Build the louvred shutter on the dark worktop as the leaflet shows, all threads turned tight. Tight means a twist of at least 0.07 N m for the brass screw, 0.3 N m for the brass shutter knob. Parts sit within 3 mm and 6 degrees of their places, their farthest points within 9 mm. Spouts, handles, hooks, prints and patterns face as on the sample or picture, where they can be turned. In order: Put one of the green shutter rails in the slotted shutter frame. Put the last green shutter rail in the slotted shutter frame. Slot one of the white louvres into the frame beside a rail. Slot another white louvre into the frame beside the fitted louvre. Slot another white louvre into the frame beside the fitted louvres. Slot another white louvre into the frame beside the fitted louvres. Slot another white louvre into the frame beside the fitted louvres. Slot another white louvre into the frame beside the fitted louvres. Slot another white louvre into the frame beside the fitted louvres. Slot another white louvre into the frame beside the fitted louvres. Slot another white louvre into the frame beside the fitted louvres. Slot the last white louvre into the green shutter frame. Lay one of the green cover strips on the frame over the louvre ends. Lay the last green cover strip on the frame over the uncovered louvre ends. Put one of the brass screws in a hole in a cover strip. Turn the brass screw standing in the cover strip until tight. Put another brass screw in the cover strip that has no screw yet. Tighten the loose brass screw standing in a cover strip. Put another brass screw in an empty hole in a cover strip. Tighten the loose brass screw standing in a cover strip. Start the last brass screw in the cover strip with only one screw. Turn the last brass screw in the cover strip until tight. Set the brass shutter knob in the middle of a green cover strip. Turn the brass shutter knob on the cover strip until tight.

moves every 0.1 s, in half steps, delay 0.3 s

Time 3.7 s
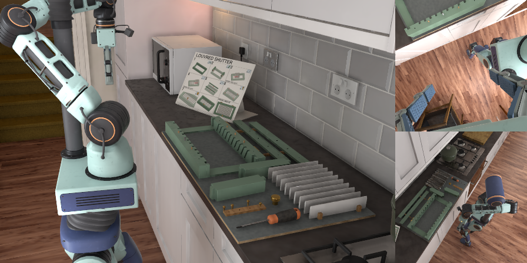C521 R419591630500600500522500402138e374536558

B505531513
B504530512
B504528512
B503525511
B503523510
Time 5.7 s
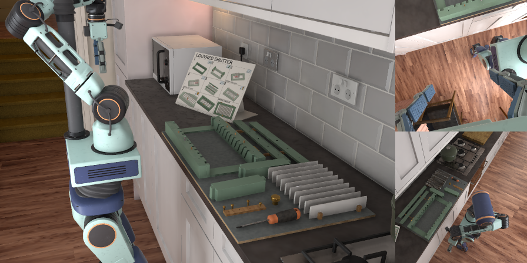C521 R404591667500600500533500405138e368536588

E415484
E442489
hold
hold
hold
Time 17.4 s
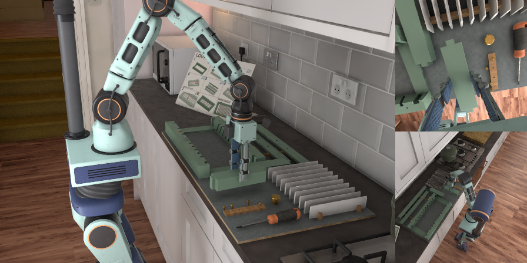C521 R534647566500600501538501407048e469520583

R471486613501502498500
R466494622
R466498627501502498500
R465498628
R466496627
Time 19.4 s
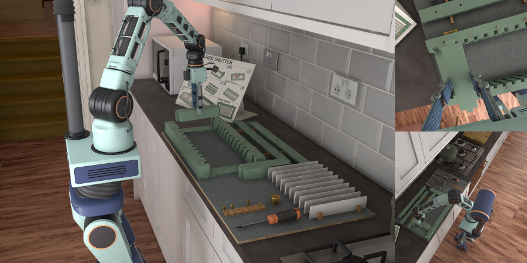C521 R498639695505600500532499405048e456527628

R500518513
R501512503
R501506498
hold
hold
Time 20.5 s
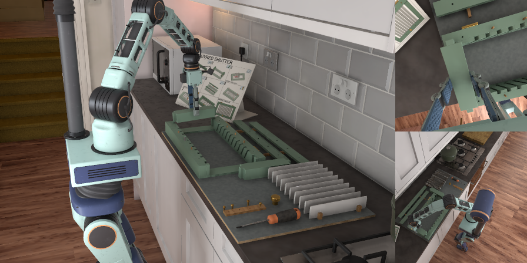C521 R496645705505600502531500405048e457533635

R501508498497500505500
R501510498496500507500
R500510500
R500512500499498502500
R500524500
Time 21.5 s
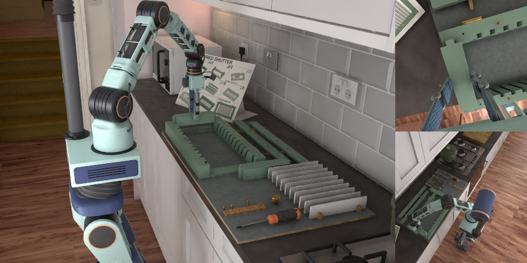C521 R496652705500600501531501405048e461537638

R501532498
R501526498
hold
hold
R499514497
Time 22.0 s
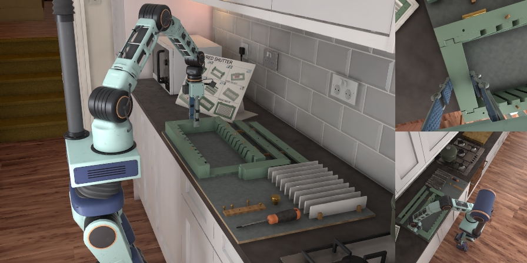C521 R496658705500600501531501405048e463540640

R499504497498500499515
R499502497
hold
R500498500
R502498501
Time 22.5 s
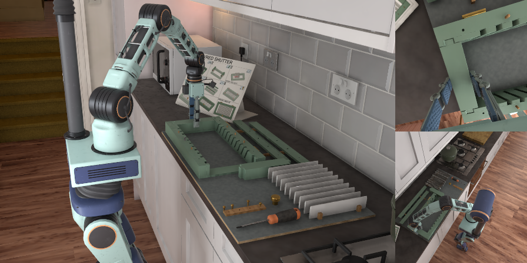C521 R496658705500600500531500405061e462539640

R502490501
R500480500
R501464498
R504450493500500500503
R511446474
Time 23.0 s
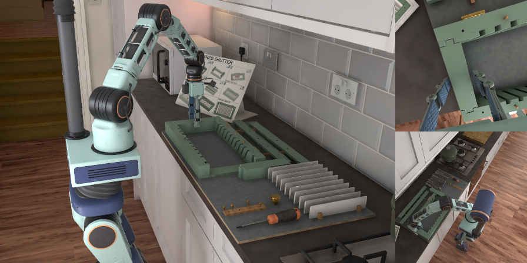C521 R496655705500600500531500405063e462538639

R521454455
R535470428
R547486405
R552498390
R554502386499500502500
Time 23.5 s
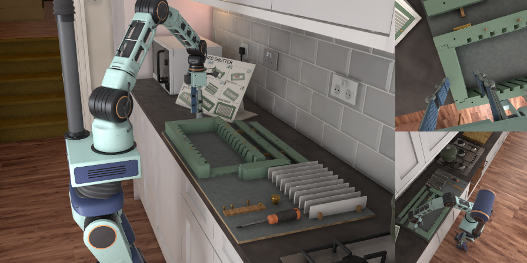C521 R501644695501600501531500405066e461530630

R556502383
R558502383
R555502384
R555502384
R556502383
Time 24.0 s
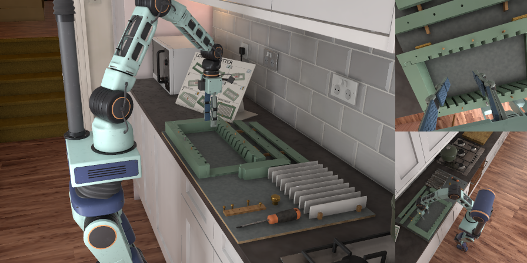C521 R516644664500600501531501405066e464523614

R555504384
R557504385
R555502384
R555502384
R556504387
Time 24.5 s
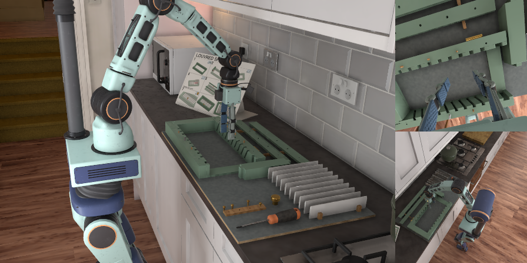C521 R532644632500600501531501405066e468522602

R552508394
R548512403
R536516426
R523520451
R513518475
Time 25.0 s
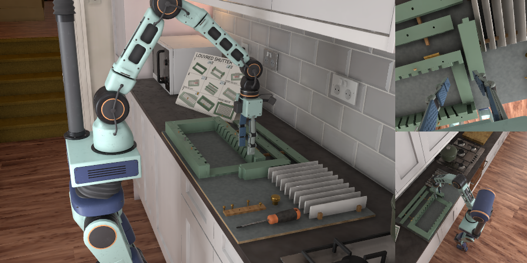C521 R547646602500600501532501405066e477524593

R505516491
hold
hold
hold
hold
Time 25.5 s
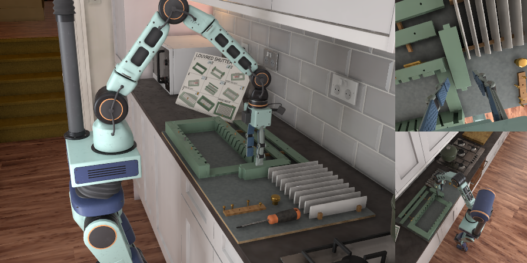C521 R550650595500600500531500405066e481527591

R500506500
R500510500
R499520502
R499528502499500502500
R501532503
R501528503
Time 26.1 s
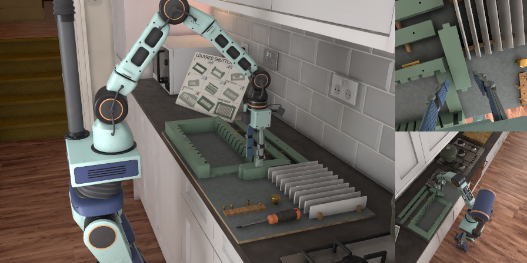C521 R550653595500600500531500405066e482528591

R499520502
R500512500502500501460
R500506500502500501460
R500502500500500500460
R498500499500500500460
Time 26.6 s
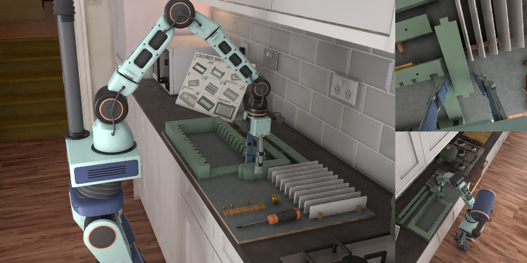C521 R550659596499600500531500405066e486530592

R500500500500500500490
R501500498500500500490
R500498500500500500490
R500490500
R500476500
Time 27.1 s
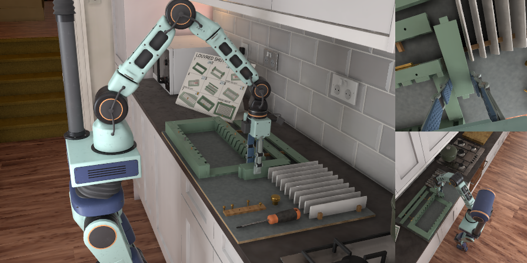C521 R550659596499600500531501405048e486531592

R500452500
R497432501
R480428503499500497500
R456432507
R423450514502500496500
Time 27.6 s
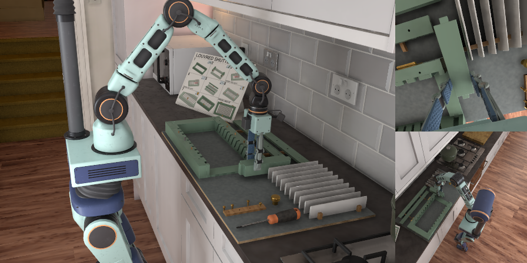C521 R550652596499600500531501405048e481527591

R401472519503500495500
R394492518503500495500
R401504517502500496500
R431514512
R460522508
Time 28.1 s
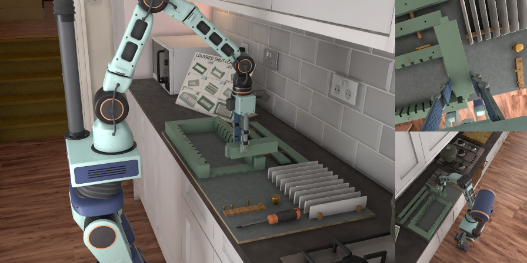C521 R532639599503600501531500405048e458515588

R485520503
R497514501
R500506500501500498500
R500502500
hold
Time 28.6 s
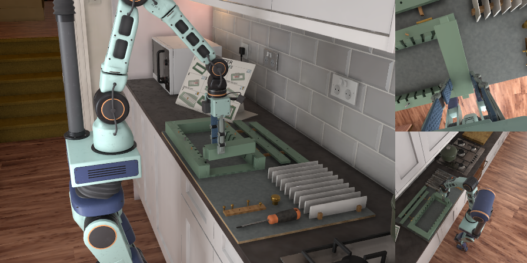C521 R518644601504600502531500405048e453514588

hold
R504502500
R509508500501498498500
R506512501
R502512501
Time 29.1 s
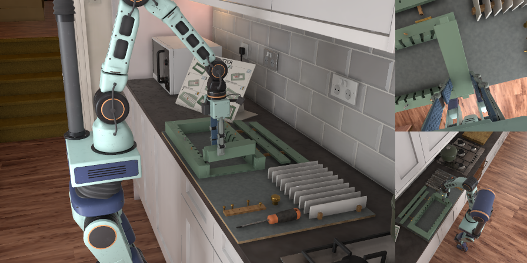C521 R518645601505600502531500405048e453514588

R498510499
R498508499499500502500
R498506499497500505500
R500508500497500505500
R500508500498500504500
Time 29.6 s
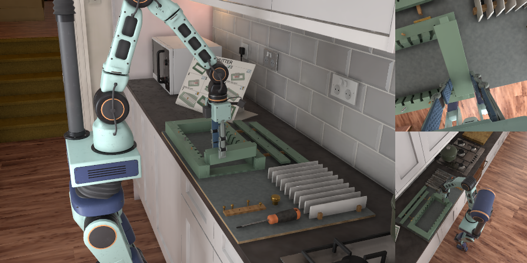C521 R519648601504600502532500405048e456515589

R500508500499500502500
R500520500
R500532500
R500540500
R500542500
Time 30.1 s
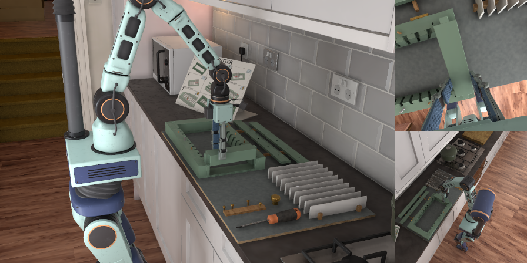C521 R520649601501600500532500405048e460516590

R500538500
R500532500
R500524500
R498526499
R498526499
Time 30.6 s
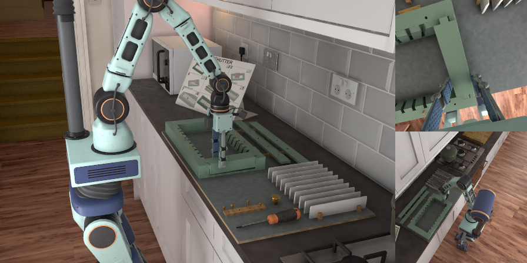C521 R520657601500600500532500405048e466519592

hold
hold
R498514499
R498504499498500499515
R498502499
R500500500
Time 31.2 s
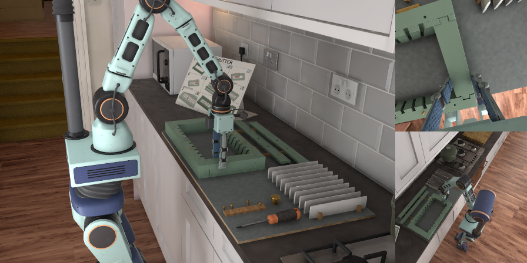C521 R520658601500600501532501405048e466519591

hold
R500498500
R500490500
R502480501
R504462500
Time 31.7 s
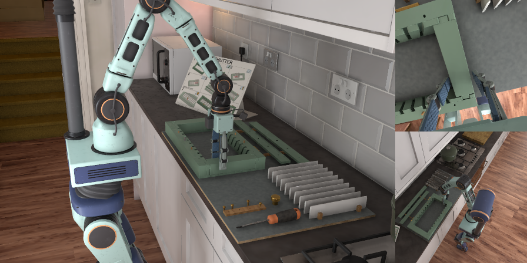C521 R520658601500600500532500405063e466519592

R509448500501500498460
R529448497502500496460
R555458494502500496460
R589476494503500495462
R612492492503500490500
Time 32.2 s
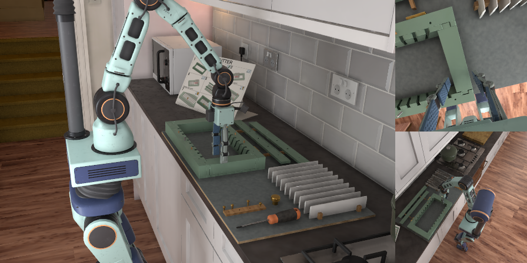C521 R522647601502600500532500405057e459516590

R624502490504500488500
R631504491504500488500
R633506490503500486500
R632510492503500486500
R618514493505500487500
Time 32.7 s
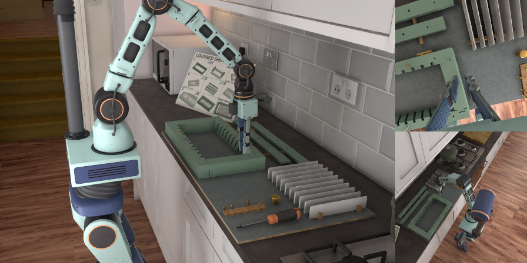C521 R549644599508600503532500405019e475523590

R605518493504500488500
R577524495503500490500
R547530497
R521526499500500496500
R506518501
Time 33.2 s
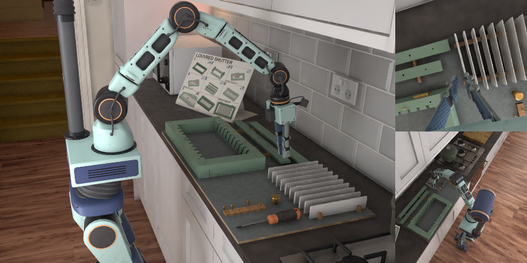C521 R581647597517598506532500405019e493536589

hold
hold
hold
R502504501
R502508501e503504508
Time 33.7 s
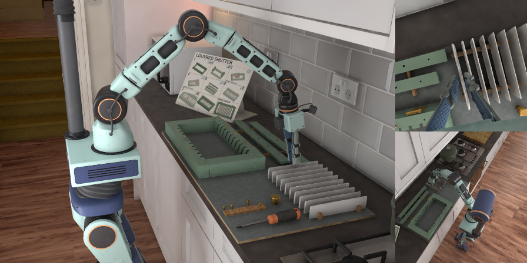C521 R585652597520598507532500405019e495539589

R499516502500502500500
R499522502
R500524500503500499500
R502522501503500499500
R501516498
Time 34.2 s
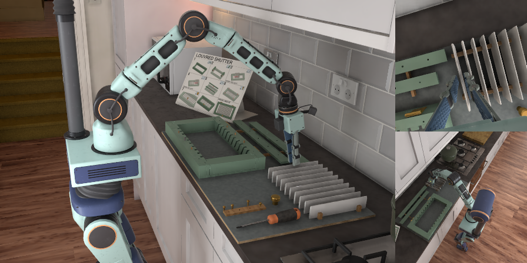C521 R585654597520598506531500405019e497540590

R500512500500500500481
R500506500
hold
hold
hold
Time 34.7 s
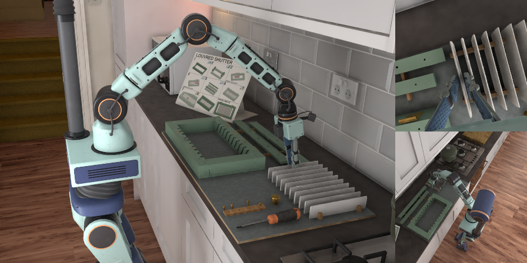C521 R585659597520598508531501405016e498542589

hold
R500498500
R500490500
R500478500
R500458500
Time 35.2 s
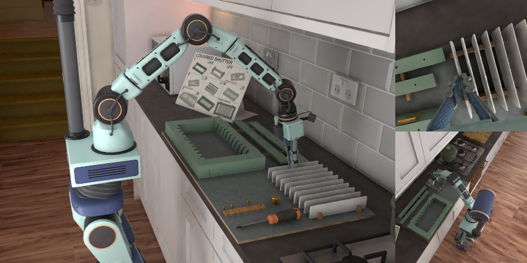C521 R585659597520598508531501405006e498542589

R496440503
R487434511502500501500
R476438526506502501500
R456452547510502503500
R435472565512500504500
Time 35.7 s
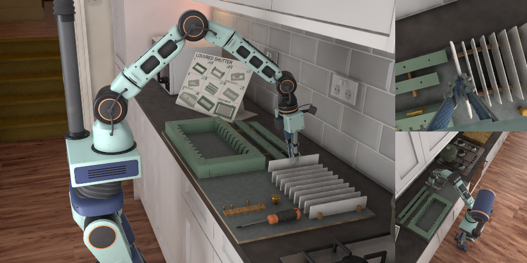C521 R585649598520598508531501405006e493536589

R420488581513500505500
R413498590516500504500
R410500593518500505500
R410500593518500505500
R409500590517500506500
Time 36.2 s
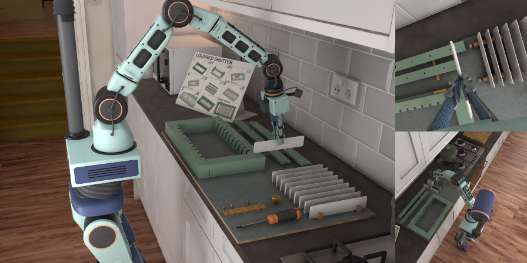C521 R568640614518597518530511405006e479526591

R408500592517500506500
R410500593518500505500
R410500591516500504500
R410500593516498504500
R410500593518498505500
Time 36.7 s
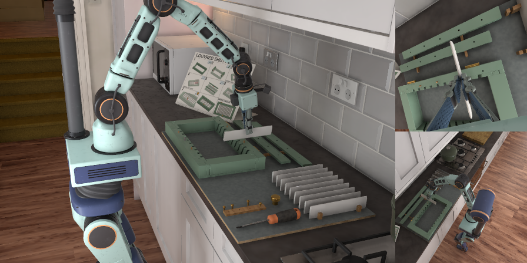C521 R543640639515593533529527408006e467519592

R410500593518500505500
R412502588518500505500
R422506581516500504500
R437512571513500502500
R455518553508500502500
